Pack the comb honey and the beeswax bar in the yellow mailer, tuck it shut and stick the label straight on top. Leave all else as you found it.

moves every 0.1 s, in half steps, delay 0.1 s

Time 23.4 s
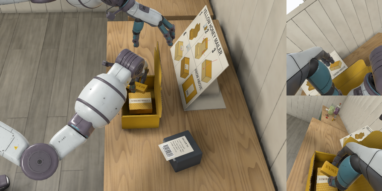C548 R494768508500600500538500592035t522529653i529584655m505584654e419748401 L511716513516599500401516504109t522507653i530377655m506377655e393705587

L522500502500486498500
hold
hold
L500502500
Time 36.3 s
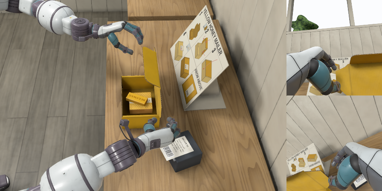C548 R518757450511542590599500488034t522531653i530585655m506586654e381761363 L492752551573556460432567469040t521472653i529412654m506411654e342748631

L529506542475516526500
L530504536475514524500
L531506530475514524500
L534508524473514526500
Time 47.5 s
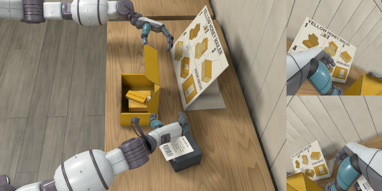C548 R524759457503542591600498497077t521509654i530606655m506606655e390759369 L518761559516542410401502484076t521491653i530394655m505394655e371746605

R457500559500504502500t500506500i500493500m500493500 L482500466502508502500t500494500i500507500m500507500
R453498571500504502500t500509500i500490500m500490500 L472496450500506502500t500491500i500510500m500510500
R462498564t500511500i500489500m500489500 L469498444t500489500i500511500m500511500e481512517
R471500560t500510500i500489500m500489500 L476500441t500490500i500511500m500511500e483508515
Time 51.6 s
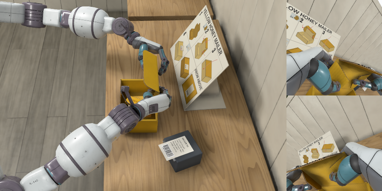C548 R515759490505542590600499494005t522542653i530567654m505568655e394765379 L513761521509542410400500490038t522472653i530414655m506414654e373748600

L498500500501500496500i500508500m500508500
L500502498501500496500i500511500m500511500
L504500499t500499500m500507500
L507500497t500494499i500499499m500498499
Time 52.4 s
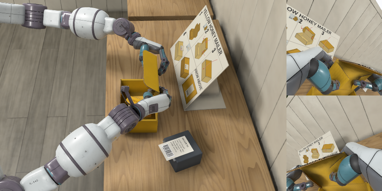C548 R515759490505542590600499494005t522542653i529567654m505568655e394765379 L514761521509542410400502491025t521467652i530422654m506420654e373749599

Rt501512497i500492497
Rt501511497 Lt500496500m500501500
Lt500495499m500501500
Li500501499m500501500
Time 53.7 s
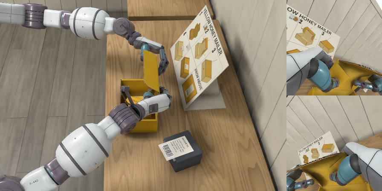C548 R515759490506542590600499494005t522542653i530567655m506568655e394765379 L514761521509542410400502491013t521461653i530428654m506427654e374749599

Lt501492498i500505499m500503499
Lt501492498i500506498
L500500500m500503499
Li499506498
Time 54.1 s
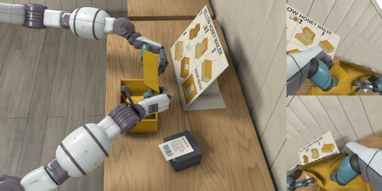C548 R515759490505542590600499495005t522542653i530567655m506568655e394765379 L514761521509542410400502490007t522457652i530430653m506429653e374749599

Lt500495499
Lm500502500
L498498502t500494499i500505499
Lm500503499
Lt500493498i500507498
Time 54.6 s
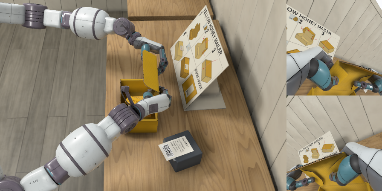C548 R515759490505542590600499495005t522542653i530567654m506568655e394765379 L514761521510542410400502490004t522456652i529432653m506430654e374749599

Li500507498m500504499
Lt500494498i500506498m500503499
R498500500t500506499i500497499m500498499 L498500500t500496499i500504499m500502499
R492500499500502498500t500501500i500499500m500499500 L492500501500496498500t500499500i500501500m500500499
R489500496501502496500t500499500i500501500m500501500 L487500502498492498500t501500500i500499500m500499500
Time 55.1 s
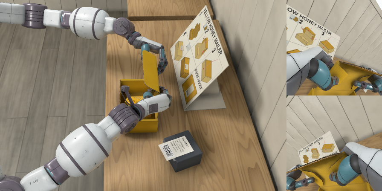C548 R515759491505542590600499495005t522542653i530567654m506568655e394765379 L514761521510542410400502490004t521456652i530432654m506432654e373749599

R489500494501500496500 L487500506t500501500i500499500m500499500
R492500486t500499500i500501500m500501500 L490500510i500498500m500499500
R495498471i500501500 L495500519t500500499m500499499
R497496451t500498499i500504499m500503499 L495500530t500502499i500497499m500497499
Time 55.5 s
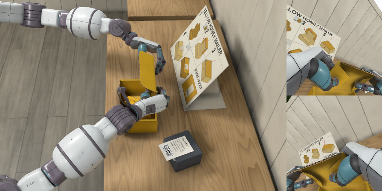C548 R513759489507542591600497494010t522539654i530568655m506570655e391766377 L512761522513541410401503487010t521459653i530430654m506428654e370750602

R498494429t500494499i500511499m500510499 L497500542t500507499i500490499m500491499
R501492415t500490499i499514499m500515500 L499498551t500512500i500484499m501488499
R505490403t500487499i499516500m500516499 L502498557t500514501i500483501m500485501
R506494408496500499500t500489500i500512501 L504490556504500499500t500512501i500487501m500488501e497486516
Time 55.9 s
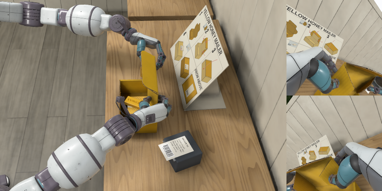C548 R513758476507542591600497494026t522533653i530578654m506580655e387761368 L511761530513542410401503487025t521466652i530420653m506420653e368750605

R506500432487498494500t500491500i500510500m500508499 L513462541511500498500t500511501i500491501m500489501e508458522
R503504458476496488500t500492500i500509500m500508500 L520430524519500495500t500509500i500492500m500491500
R502508468468494486500t500491500i500510500m500510501 L523410508525500494500
R502506466466494486500t500490500i500510500m500510500 L519402495530500493500t500502500m500497500
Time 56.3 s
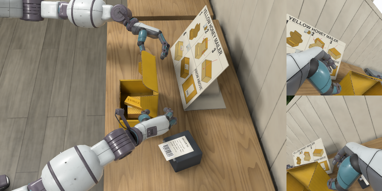C548 R514758461508550586600491495052t522520653i530593654m506593654e384755360 L514754539514548413401506487055t521480653i530405654m506405654e370743609

R500506464466494484500m500507500 L514400478532500493500
R501508462466494484500t500497500i500504500 L507408461534500494500e530406505
R500510464464494484500t500501500 L501424435536500492500e531410497
R502510464464494484500 L498442418536500492500e531422485
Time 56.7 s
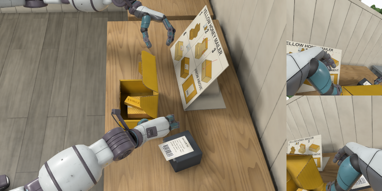C548 R514760452512569572598480503071t522511653i530603654m506603654e384748355 L517734536517565426401513490060t521482653i530402654m506402654e376725611

R502512464466494486500 L496466406534500492500e533440471
R502508464466494484500 L495478402532500491500e533448463
R500510465466494484500 L490492397530500493500e534460455
R500510465466494484500 L488496406527500495500e532466455
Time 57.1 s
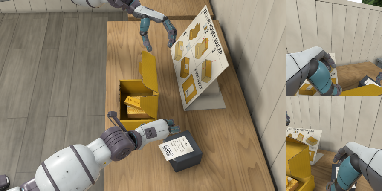C548 R515763444518583553594470514070t522513653i530603654m506603654e383741352 L517726518521580444403522494060t521482653i530402654m506402654e383711605

R500512465466494486500 L490500429521500496500e525474464
R500510465466494484500 L494500454515500497500
R502510468466494484500 L498500479
R499510471468496486500
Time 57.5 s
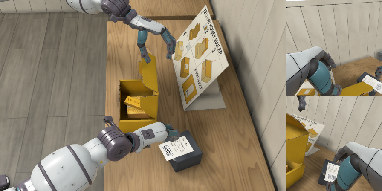C548 R515766435527591532590464526070t522513653i530603654m506603654e382736348 L515726503524587458403526497060t521482653i530402654m506402654e388705598

R500510478473496489500 L500500502
R501506484483498493500
R499504492492498497500
hold
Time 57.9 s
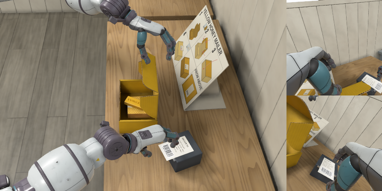C548 R516768430534593516586463536070t522513653i530603654m506603654e381734346 L515726502524588458403526498060t521482653i530402654m506402654e389705597

R500500500
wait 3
Rt500499501i500502501m500498500
Rt500492501i498510501m500481492
Rt500483501i494519500m501459470
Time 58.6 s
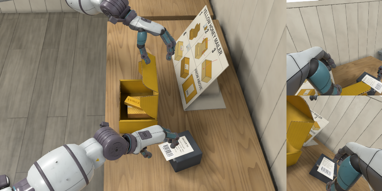C548 R516768429534593515585463537071t522512653i530604655m506603654e381734346 L515726502524587458403526498060t521482653i530402654m506402654e389705597

Rt500479499i493518499m503457449
Rt500483498i494516497m504475453
Rt500489498i497508498m502493472
Rm500498489
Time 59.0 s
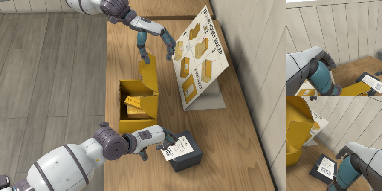C548 R516768429534593515585463537080t521491653i523626654m509556606e381734346 L515726502524587458403526498060t521482653i530402654m506402654e389705597

Rm500498495
Rt500505501i500499500
R500502500500500498500t500509501i500497501 L498512500502498500500
R500504500t500512501i500494501m500500499 L494530497506496499500
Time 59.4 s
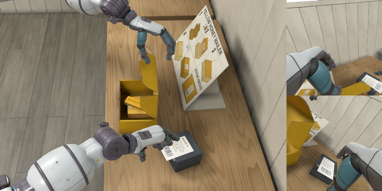C548 R516768429534593515585463537084t521487652i522628653m508554594e381734346 L515726502524587458403526498060t521482653i530402654m506402654e389705597

R498506502501500496500t500511500i500493500 L485540495508496499500
R498506502503500494500t500511500i500492500 L473540493506496501500
R495510503503500492500t500511500i500492499 L462534495504498501500e486514520
R495512503504500491500t499511500i499491499 L454530498e481514529
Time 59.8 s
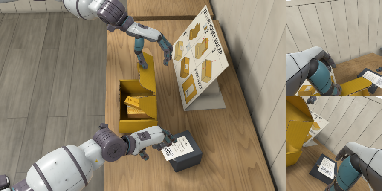C548 R516769429537592516584460536064t522502653i522617655m508554593e379734346 L512733501525589463403526496059t521482653i530402654m506402654e388708598

R497514504504500489500t500511500i500490500 L450530497t500501500e481518529
R495518503504500489500t500511500i500490500e482518497 L448538497500500502500e481524527
R495518503506500489500t500511500i500490500e482522499 L450540497499500504500t500502500
R495518503506500487500t500509500i500489500e479530502 L453544500t500503500
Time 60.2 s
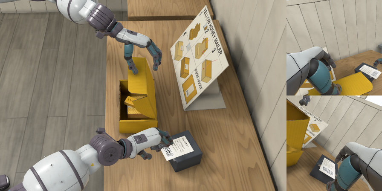C548 R515772430544588519581453535044t521515653i522606655m508554593e376737345 L501740501526589463404526496058t522481653i530402654m506402654e384712604

R495520505506500487500t500509500i500489500e479540506 L456548498501502504500
R495518505504500487500t500508500i500489500e478546510 L460550497501502504500
R497516504504500489500t500508500i501489500e479546513 L468552496501500508500
R499516504504500489500t500501500i500496500e479544513 L478550498502500511500t499502500
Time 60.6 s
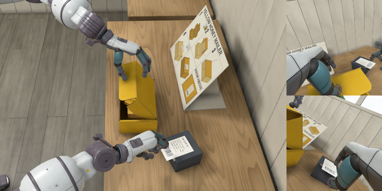C548 R514775431552583522576444533027t521527653i522592655m508554593e372745346 L491749501523590464403523496060t522482653i530402654m506402654e380718608

R500516502504502491500t500497500e483540513 L486550500505500509500
R500514502504502491500t500499500i500498500 L490548498506498503500
R502510502503500492500t500501500 L496542499503498494500t498500500
R502510502503500492500t501511498i502489498m500500497 L502536500502500486500
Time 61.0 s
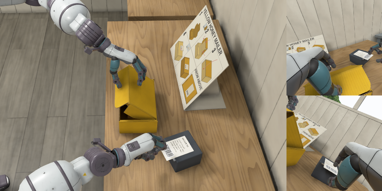C548 R514778432558578524572437531023t521527653i522587655m508554593e368753349 L487760500519592466402518496062t522484653i530402654m506402654e379722608

R502512502503500492500t500502500i500499500m500500501 L508530501500500486500t499498500
R504514501503500492500t500501500i500499500m500500501 L512528500
R504512501503500492500t500506499i500494499m500500499 L516524501500500498500t499496500
R504510501503500492500t500500501i500501500m500501500 L516522501500500502500e505500493
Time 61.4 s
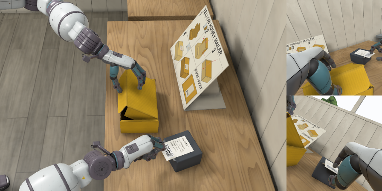C548 R515780432562574527568433529016t521532653i523583654m508554593e366759351 L488766500525591467403525496063t522485653i530402654m506402654e377728608

R502508502m500500501 L508520501500500500500t498496500
R502504500501500496500 L500520500501500494500t498496500
R502504500t500498500 L496516499
L498508500t499496500
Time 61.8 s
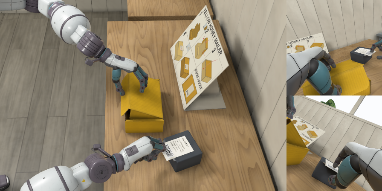C548 R515781432565571528565430528016t521532654i523583654m509554593e364763354 L490770500526591467403526496062t521484653i530402654m506401654e377730607

hold
Lt500495500
R500500500
R492492499500500502500 L502498500500500502500
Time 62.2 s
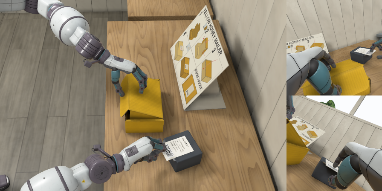C548 R515781433565571528565429528017t521532653i523584654m509554593e364764354 L489771500527591467404527496062t521483653i530402654m506401654e377731607

R485480493497500506500 L500494502499502504500m500502500
R489466496493500515500 L498488502499502508500
R498456500489500527500 L497482504498502510500m500503500
R507452505486498534500e564374462 L497478504500500510500t501496499
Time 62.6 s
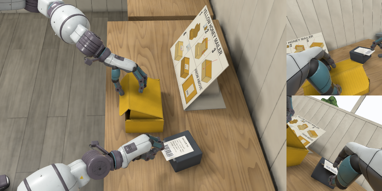C548 R513777432560576525570435530017t521532653i523584654m509554593e365758350 L489769500523591466403523497060t521482654i530402654m506400655e377729608

R511456508484494536500e566400485 L497480504500500512500m500503500
R513464521484488534500e563448513 L500478500500500512500t500498500
R514470533484480532500e562494537 L502476500500502512500t500499500
R517472542485476528500e568510553 L502474498500502514500t500501500
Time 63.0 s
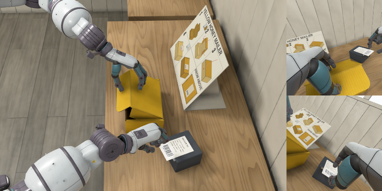C548 R514769435538591518581458541017t521532653i523584654m509554593e378739347 L488764501515593466401515497056t522479653i530402654m506403655e379723608

R518476546485474526500 L502476500500500514500m500499500
R520478548485474526500 L502474498500500514500t499502500
R520480548485472526500 L502474500500500514500t500502500
R520482550486472524500 L502474500500500514500t500502500m500499499e514466490
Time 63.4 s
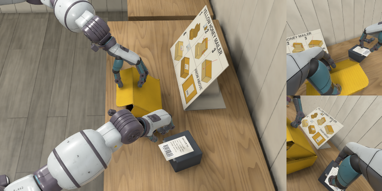C548 R517765444516598512577480560017t521532653i523584654m509554593e393740359 L488759501505594466400505497058t521480653i530402654m506402655e382717606

R519484554488470522500 L502476500500500514500
R518490558489468518500 L502478500500500512500
R520496558491466517500 L502486500500500510500m500501500
R519504562494466513500 L502492500
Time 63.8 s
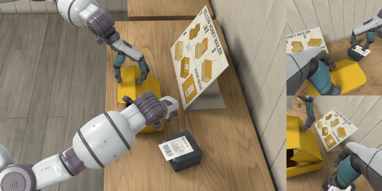C548 R521762455499600505563496578017t521532653i523584654m509554593e410739376 L488754501496594465400495497060t521482653i530402654m506401654e384711604

R519510564496464509500
R517516566497462506500
R517518566499462504500
R517520564502462502500 Lm500501500
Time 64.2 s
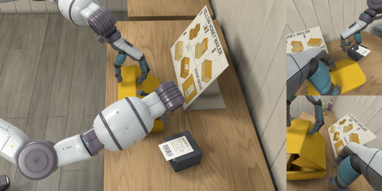C548 R524765468492600501539502592017t521532653i523584654m509554593e422737395 L488754501495594465400494497060t521482653i530402654m506401654e385710603

R517522564502462502500 Lm500501501
R517526564501464504500
R517528566501464504500
R510536559500472502500 Lm499501500
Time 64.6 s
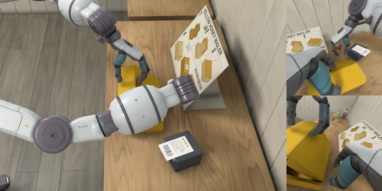C548 R528770482488599501512501599017t521532653i523584654m509554593e430732416 L488754501495594466400494497059t521482653i530402654m506402655e385710603

R504544547500482500500
R501552531500490500500
R498552522 Lm500501500
R490540512
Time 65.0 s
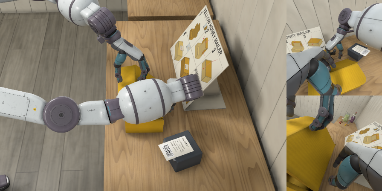C548 R529779491487599500499500600017t521532653i523584654m509554593e434728433 L488754501495594465400494497059t521482653i530402654m505402655e385711603

R483522505
R484508501
Lm501500499
hold
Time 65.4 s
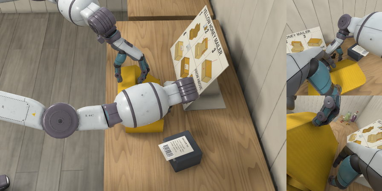C548 R526784492488599499500501600017t521532653i523584654m509554593e432733432 L488754501495594465400494497059t521482653i530402654m505402655e385711603

hold
hold
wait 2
R500498500
hold
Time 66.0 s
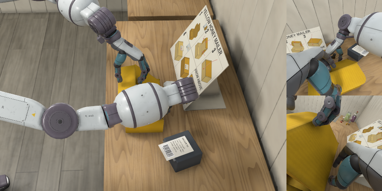C548 R526784492488599500500500600017t521532653i523584654m509554593e432734431 L488754501495594465400494497059t521482653i530402654m506402654e385711603

hold
Lm499500500
Lm499500501
R498500500 L500502500500500498500
R494500499 L500506502501498492500
R492500499 L502514502501498484500
